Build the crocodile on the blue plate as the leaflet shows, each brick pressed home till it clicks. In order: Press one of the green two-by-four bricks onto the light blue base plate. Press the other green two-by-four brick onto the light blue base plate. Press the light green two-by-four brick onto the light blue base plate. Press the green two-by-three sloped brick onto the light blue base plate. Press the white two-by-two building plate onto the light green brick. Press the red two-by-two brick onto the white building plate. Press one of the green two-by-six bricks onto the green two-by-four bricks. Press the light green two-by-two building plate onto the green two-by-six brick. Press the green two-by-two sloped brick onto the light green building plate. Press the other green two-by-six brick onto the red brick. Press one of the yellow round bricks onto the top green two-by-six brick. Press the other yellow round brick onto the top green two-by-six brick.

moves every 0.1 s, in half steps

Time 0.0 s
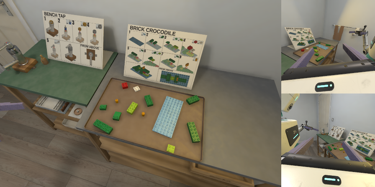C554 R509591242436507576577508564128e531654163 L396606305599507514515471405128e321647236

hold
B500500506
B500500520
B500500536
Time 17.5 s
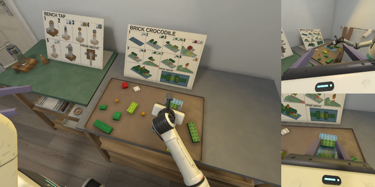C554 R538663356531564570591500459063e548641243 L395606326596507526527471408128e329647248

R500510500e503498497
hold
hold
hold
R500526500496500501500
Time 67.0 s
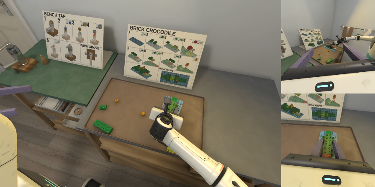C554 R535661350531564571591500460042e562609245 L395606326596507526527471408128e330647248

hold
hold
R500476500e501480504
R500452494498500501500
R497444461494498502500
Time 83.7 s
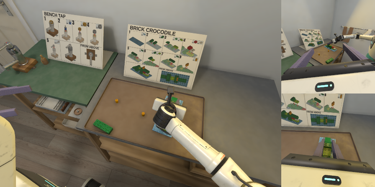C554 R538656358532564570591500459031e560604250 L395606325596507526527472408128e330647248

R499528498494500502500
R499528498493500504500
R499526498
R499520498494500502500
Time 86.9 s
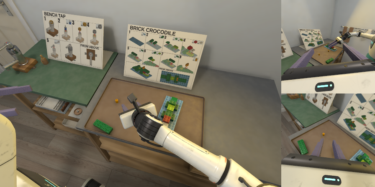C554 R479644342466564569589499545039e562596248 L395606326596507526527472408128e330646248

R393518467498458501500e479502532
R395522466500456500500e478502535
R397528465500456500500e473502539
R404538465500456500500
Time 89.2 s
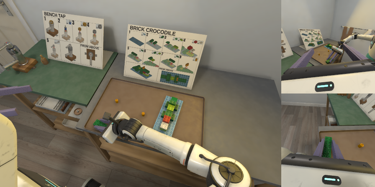C554 R445667330434564538550500587031e550604263 L395606326596507526527471408128e330647248

R504452501500502500500
R527436505500520500500
R552432510500538500500
R579442513500548500500
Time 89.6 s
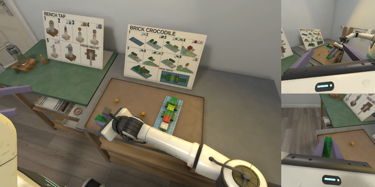C554 R451654331440564548562499579031e554597259 L395606326596507526527471408128e330647248

R599458517500552500500
R608470518499552503500e536500450
R611478515498550501500
R613486514500550500500
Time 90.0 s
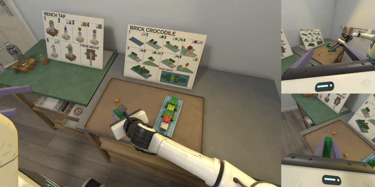C554 R474647334462564567587500550031e562597248 L395606326596507526527471408128e329647248

R614492512500550500500
R616496511500550500500e519502464
R616500511499548498500e512500473
R616504511499550498500e508506480
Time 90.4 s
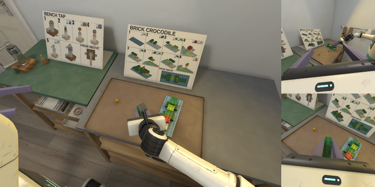C554 R499646337489564576599500514031e566598239 L395606326596507526527471408128e329647248

R615508509500552500500e504506488
R613516508500554500500e502510495
R603522505499554498500e498514507
R575528502499544498500e490514520
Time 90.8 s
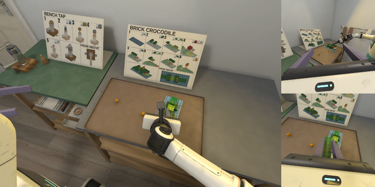C554 R524649338519564574597500475031e567601238 L395606326596507526527472408128e330647248

R542528500499532498500
R519516500500518500500
R504508501500506500500
hold
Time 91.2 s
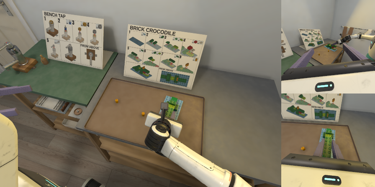C554 R530653338531564570592500460031e565603241 L395606326596507526527471408128e329647248

hold
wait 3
R501502502
R501506502
R501506502
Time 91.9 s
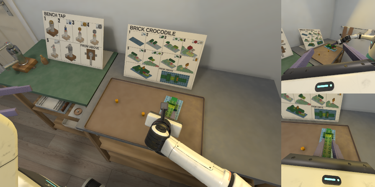C554 R530653339531564570592500460031e565603241 L395606326596507526527471408128e329647248

R501506502
R500508500
R500510500
R500512500
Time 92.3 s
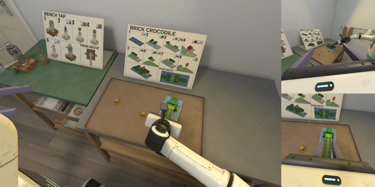C554 R530655339531564570592500460031e565604241 L395606326596507526527471408128e329647248

R500510500
R499510498
hold
hold
R499528498496500501500
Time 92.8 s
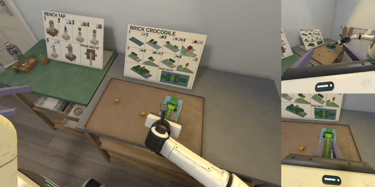C554 R530655339531563571592500460031e565604241 L395606325596507526527472408128e329647248

R499542498
R499544498492500503500
R499542498489500506500
hold
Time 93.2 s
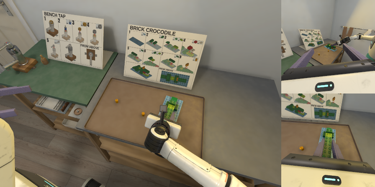C554 R530656339531563571592500460031e565606241 L395606325596507526527472408128e329647248

R499540498489500506500
R499532498491500503500
R499522498494500502500
R499520498
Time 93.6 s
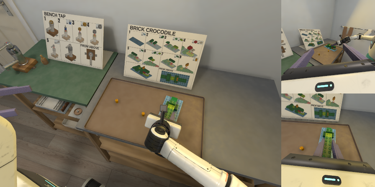C554 R530656339531563571592500460031e565606241 L395606325596507526527472408128e329647248

hold
hold
R499510498498500501500
R500504500500500500511
R500502500
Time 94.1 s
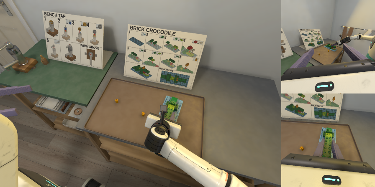C554 R530656339531563571592500460031e565606241 L395606326596507526527471408128e329647248

hold
hold
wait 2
R500478500
R494456500500496500500e504472499
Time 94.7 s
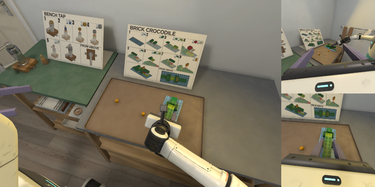C554 R530655339531563571592500460042e565605241 L395606326596507526527471408128e329647248

R463452509500480500500e501470502
R430462518500464500488e499476504
R410486522498458501500
R404512522498458501500
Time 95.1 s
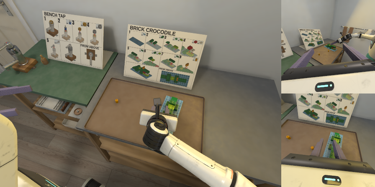C554 R517647342515564576598500481042e565600243 L395606326596507526527471408128e329647248

R408536523500460500500
R422552518500464500500e488522519
R447552512501474502500
R473546503499484503500
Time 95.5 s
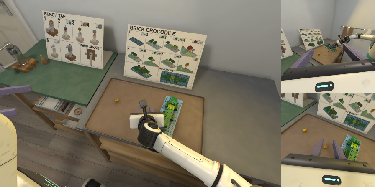C554 R500656346495564577600500507042e562604247 L395606326596507526527472408128e330646248

R491528499500492500500
hold
hold
hold
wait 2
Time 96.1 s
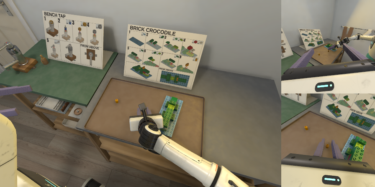C554 R499660346492564576599500510030e562606247 L395606326596507526527471408128e330647248

R502520499
R502538499
R500538500
R500524500
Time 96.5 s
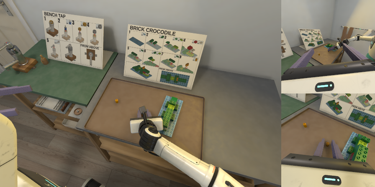C554 R499666346492564576599500510030e561610247 L395606326596507526527471408128e330647248

R500512500
hold
hold
R500498500500500500471
hold
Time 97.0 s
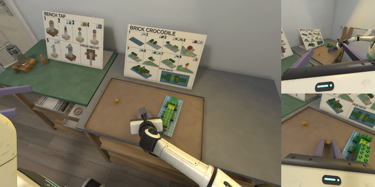C554 R499667346492564576599500510030e561611246 L395606326596507526527471408128e330647248

hold
hold
hold
hold
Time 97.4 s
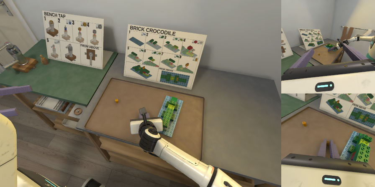C554 R499667346492564576599500510014e561611246 L395606326596507526527471408128e330647248

R500496500
R500476500e506478500
R502450499
R514426497
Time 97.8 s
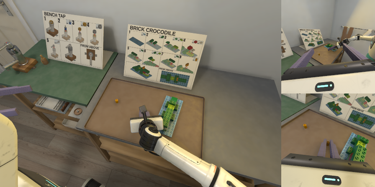C554 R500662346492564577599500510014e562607247 L395606326596507526527471408128e329647248

R532412495498498501500
R558422491e527442455
R578442488e532456438
R593468487e528476429 Le500500500
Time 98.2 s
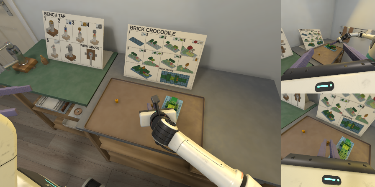C554 R509646344492564576599500511014e567596237 L395606326596507526527471408128e329647248

R597490488e524490428
R575514489e516502448
R544528493e507510472
R520524497e504506488
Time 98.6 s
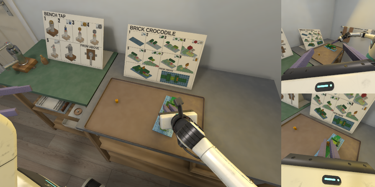C554 R527647342491564576599500511014e571596226 L395606326596507526527471408128e330647248

Re501502497
hold
hold
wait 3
R500502500
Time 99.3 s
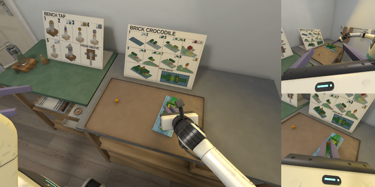C554 R528648342492564576599500511014e571596225 L395606326596507526527471408128e329647248

R499506498
R499506498
R500506500
R500508500
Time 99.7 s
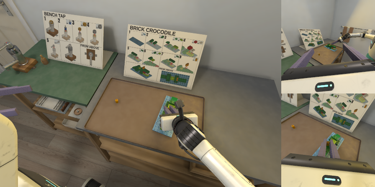C554 R528649341492564576599500511014e571597225 L395606326596507526527471408128e329647248

R500512500
R500518500
R500522500497500499500
R500518500494500500500
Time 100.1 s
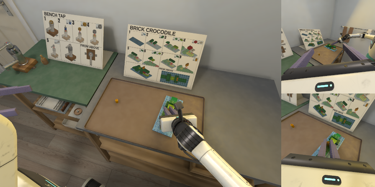C554 R528651342492564576599500511014e571598226 L395606325596507526527472408128e329647248

hold
R501508497498500501500
R501502497500500500500
R501502497500500500500
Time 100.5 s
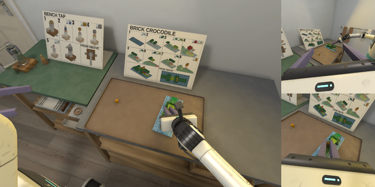C554 R528651342491565576599500511014e571598226 L395606326596507526527471408128e329647248

hold
R500500500
hold
R500500500500500500512
hold
R500502500
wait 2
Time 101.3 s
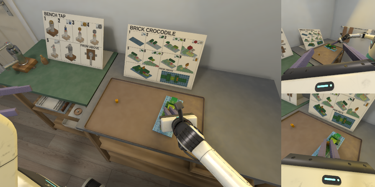C554 R528651341491564576599500511014e571598225 L395606326596507526527471408128e329647248

hold
hold
hold
hold
R498474501500498500500
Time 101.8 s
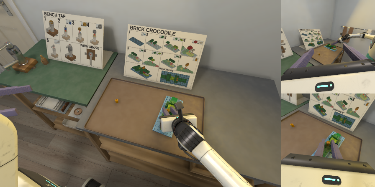C554 R528652341491565576599500511026e571598225 L395606326596507526527471408128e329647248

R491450503502494499500
R459446516503476501500
R421458529503458501503e490472537 Le500498500
R401474538504454501500e482478557
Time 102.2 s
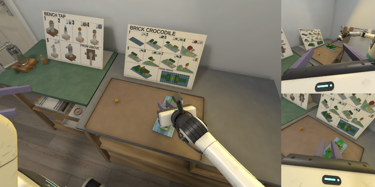C554 R519642345478563574596500528026e570593229 L395606326596507526527472408128e329647248

R395490540504456501500
R395502540503458501500
R397508539503460503500
R397514538503462503500
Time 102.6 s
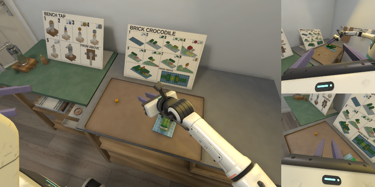C554 R499641353457562566584500554029e564595245 L395606326596507526527471408128e329647248

R398520537505462502500
R400526536505460502500
R405534532503460501500
R411546530503460501500
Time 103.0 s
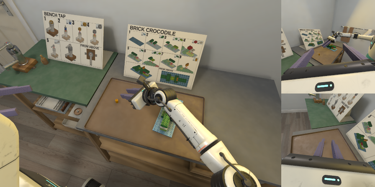C554 R474647362436559549561500579029e551606261 L395606326596507526527471408128e329647248

R421556527503462503500
R446558516503470503500
R473550507503482501500
R492528503502492499500
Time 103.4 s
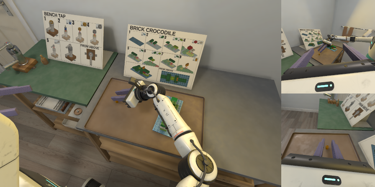C554 R462659365425557534542501591029e536616271 L395606326596507526527471408128e329647248

hold
hold
hold
hold
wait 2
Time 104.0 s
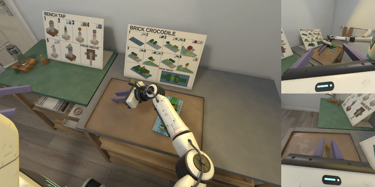C554 R462660366425558533541500591029e535617272 L395606326596507526527471408128e329647248

R500520500
R503538501
R502538499
R500522500
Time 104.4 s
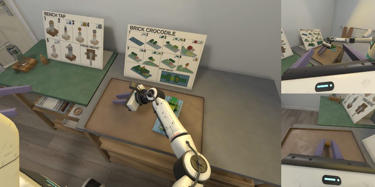C554 R462665366425558533541500591029e534620271 L395606326596507526527471408128e329647248

R500512500
hold
hold
R500500500500500500471
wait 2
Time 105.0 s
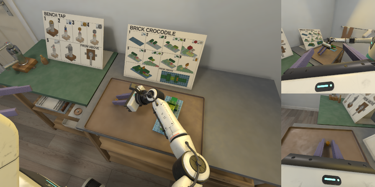C554 R462667366425557533541500591029e533621271 L395606326596507526527471408128e329647248

hold
hold
hold
R500496500
R500476500
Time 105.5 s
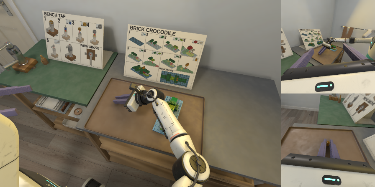C554 R462667366425557533541500591015e533621271 L395606326596507526527471408128e329647248

R502450499
R511428496
R524414490
R545418483
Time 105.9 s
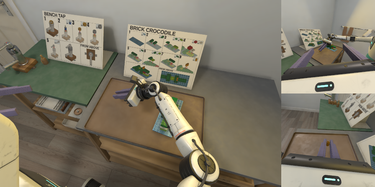C554 R465652365426558534541500591015e538613270 L395606326596507526527471408128e329647248

R561428475e546462474
R574442470e548470467
R582454468e546478463
R586466466e544484462
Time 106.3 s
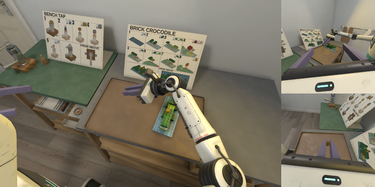C554 R480639358426558534541500591015e549607263 L395606326596507526527472408128e330647248

R590472465500498500500
R591482463
R591488463
R591496464
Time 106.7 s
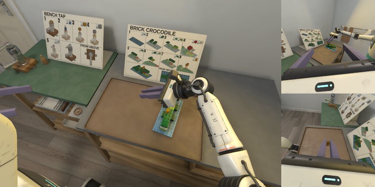C554 R500634350425557534541499591015e558605253 L395606326596507526527471408128e329647248

R593502464
R593508464
R590518465
R582534468
